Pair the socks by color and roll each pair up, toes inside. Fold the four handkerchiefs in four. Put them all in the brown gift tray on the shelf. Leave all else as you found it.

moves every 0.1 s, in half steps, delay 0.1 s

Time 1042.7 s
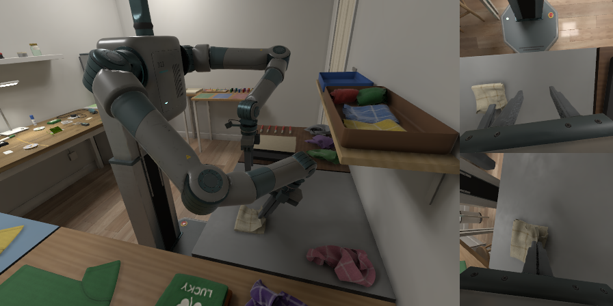C527 R521651405454588509587547483002e478579357 L515628453500600500522500597070e554522518

R500496500500500500510
R502496500e512486499
R506494500e516480499
R508492499500500500510e520476499
R510492499e518478501
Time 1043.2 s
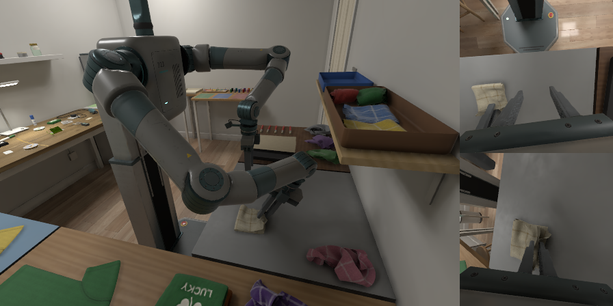C527 R522650404454588509587547483022e480576357 L515628453500600500522500597070e554522518

R510492499500500500505e518480501
R512492499500500496500
R514492499498500494500
R518492499497500488500
R520490499497500484500
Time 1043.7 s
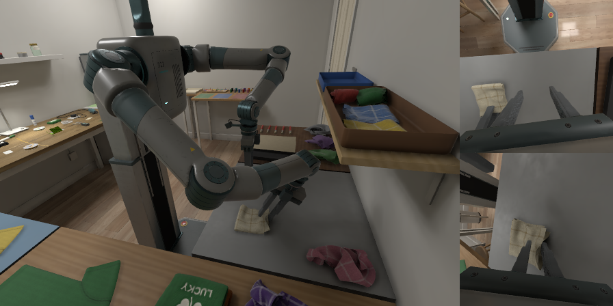C527 R525649404456589509588545483027e482573356 L515628453500600500522500597070e554522518

R516486499494500478500
R510480499494500474503
R502472498494500468500
R496464498494500466500
R492460499493500464500
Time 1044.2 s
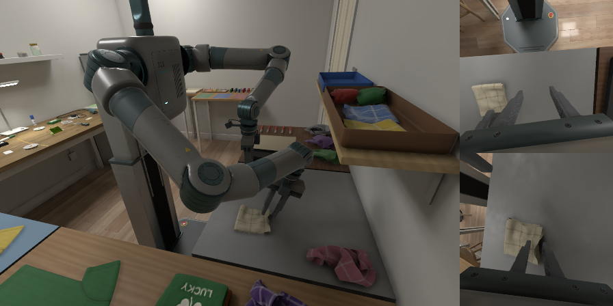C527 R528645403473596505595527482030e477571348 L515628453500600500522500597070e554522518

R492460501494500466500
R492466501494500472500
R494474502496500478500
R496484502
hold
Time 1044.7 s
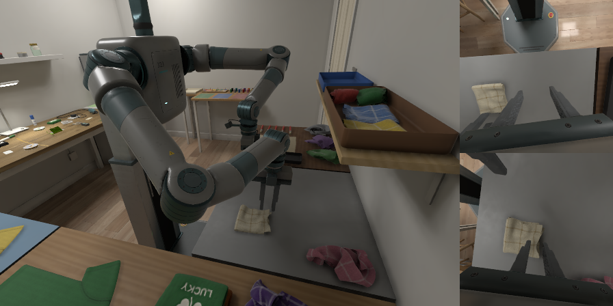C527 R526638403496600501598504481030e471569341 L515628453500600500522500597070e554522518

hold
hold
R496496502502498498500 L498500500
R490494503506494494494 L498500498
R482492503513490489500 L496502494
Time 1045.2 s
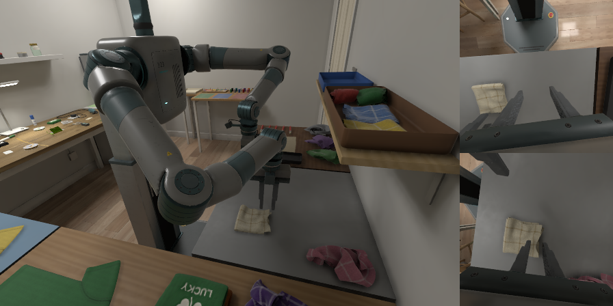C527 R526637403497600501598503482030e470569340 L515628453500600500522500597070e554522518

R476488504519484485490 L495502492
R470486504525480482500 L495502490
R468484504527478480494 L495502490500502500500
R466484506526478478500 L495502490
R468484506526478478497 L495502490
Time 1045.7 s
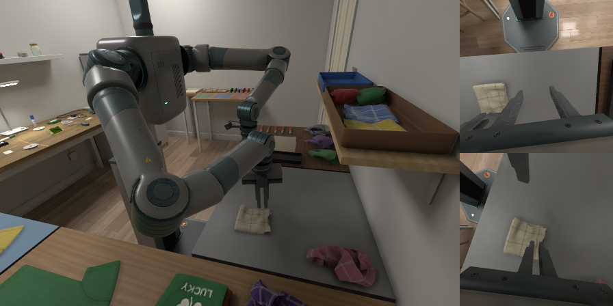C527 R521635404508598517600493495012e454568330 L515629451500600500523500597070e553523516

R467484508526478478500 L497502490
R465486509526480476500 L497502492
R463486509526480474500 L497502492
R461488511524482472505 L497502492
R459488511522482470500 L497502490500502500500
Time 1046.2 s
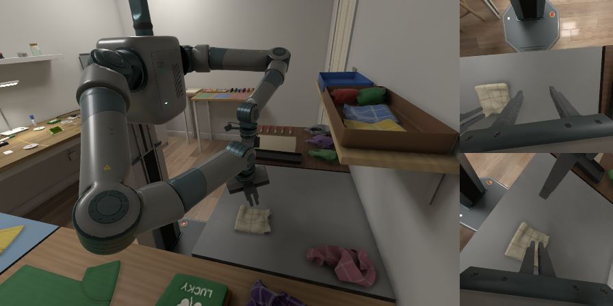C527 R513632405521590539596474507010e435565321 L514630448500600500523500597070e553524513

R457488511522484468503 L497502490
R457490511522484468500 L497502492
R455492511520486467504 L497502492
R453494513520488465500 L497504492
R451498514518492465503 L495504490
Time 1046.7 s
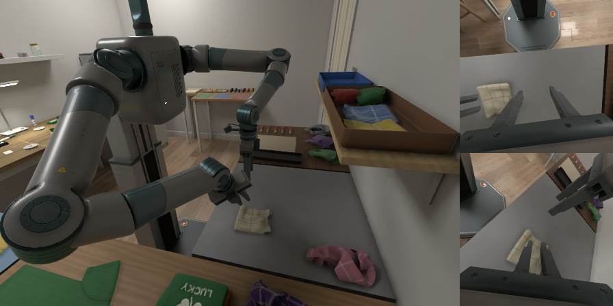C527 R504630407536575556586450513021e415561316 L514630446500600500524500597070e553525511

R449500514515494463500 L495504486
R447502514513496463504 L493504480
R449506514510500465500 L492508473
R455508511508504467500 L489512465
R459510513506506471504 L489514461
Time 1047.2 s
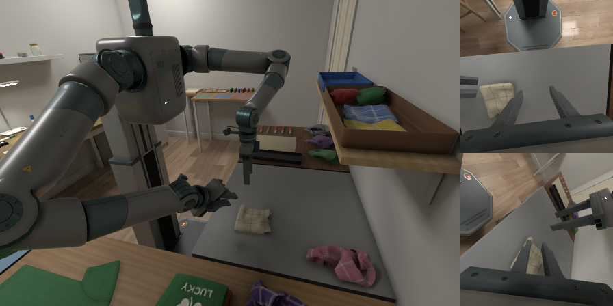C527 R493631409552557564568427509028e398558316 L513632441500600500524500597070e551527506

R461510513504508476500 L489512463
R465510513504510478500 L489510465
R467510510503510480503 L490510467e489506465
R469512512501512480500 L489510465
R469516510499514482500 L489510465
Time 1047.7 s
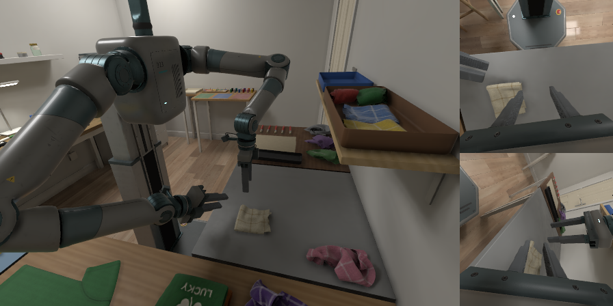C527 R485634411565544562554416502035e381566324 L511635433500600500524500597070e549530497

R469518508499518482500 L489512463
R465520509499522482503 L487512459
R461524511497528480500 L486516449
R457530511495532480500 L484518441
R455534509493536480500e379550653 L484520439
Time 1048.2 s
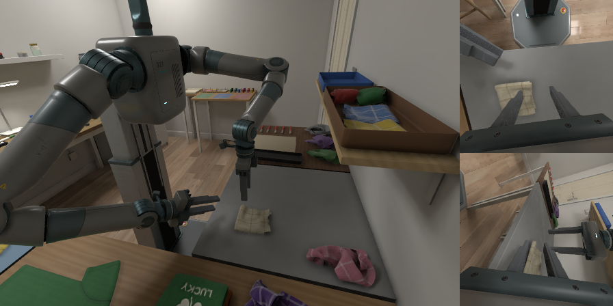C527 R478638413580534550541409496038e356577345 L508638423500600500524500597070e545534488

R457534509489536483505e393540658 L484520439
R461536509485538489500e406534665 L486520441
R465534509483538491500e418526670 L484524449
R465536509483538493500e432520671 L487528461
R465534509484538495504e449514662 L490530475
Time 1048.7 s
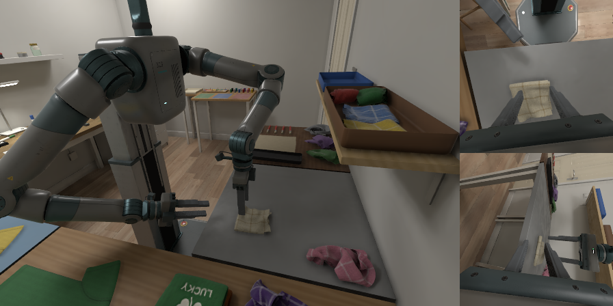C527 R469646415593528523530405495043e335584381 L505644409500600501524499597070e538539477

R467534510484536495500e464510645 L491530485
R473528508486530497500e478506614 L491524493
R478520508490522499500e490504579 L490518499
R486512503494514498500e495502546 L490512503
Re500502522 L488508503
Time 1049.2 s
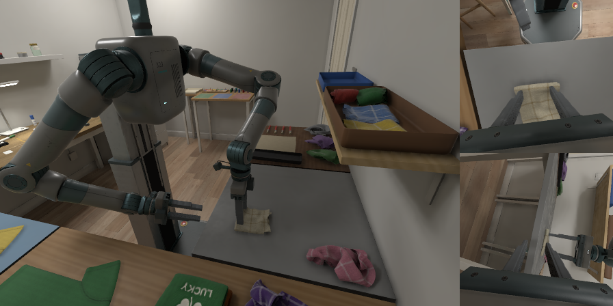C527 R463653416596526498526403499047e330586404 L503649406500600500524500597070e536544474

L486504505
L484504505500502500500
L486504505
L488504505
L490504505
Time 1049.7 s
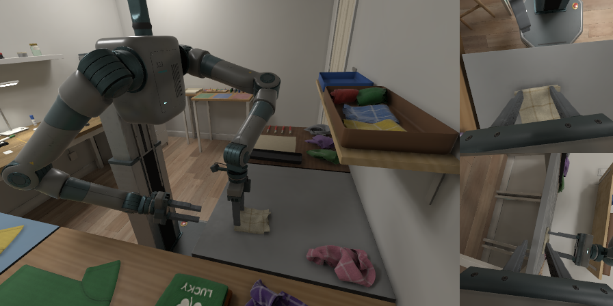C527 R462653416597526496526403499047e330586405 L500651407500600500525500597070e535545474

L492506505
L494506504
L496504502
L498502502
hold
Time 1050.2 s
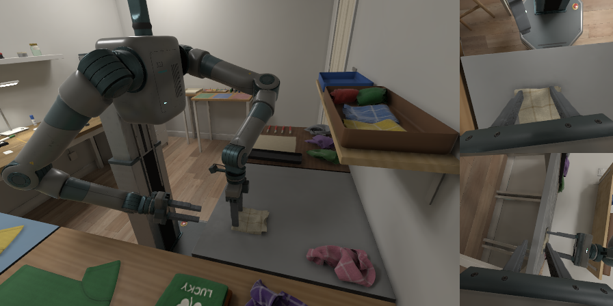C527 R462653416597526496526403499047e330586405 L499652407500600500525500597070e535546474

hold
hold
L498500502
L498502502
hold
L498502502
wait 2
L500502502
L500500502
L500494502
L502486502
L508476499
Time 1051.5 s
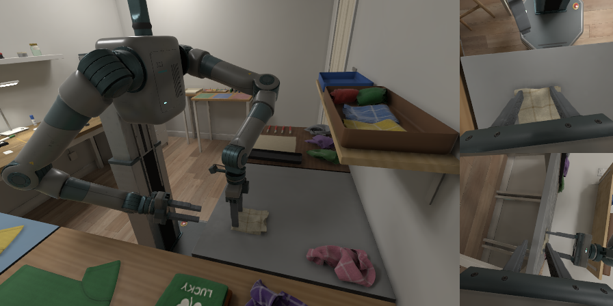C527 R462653416597526496526403499047e330586405 L499652407500600500525500597070e535546474

L518474497
L532480496
L542490495
L550494492498500498500
L548500493
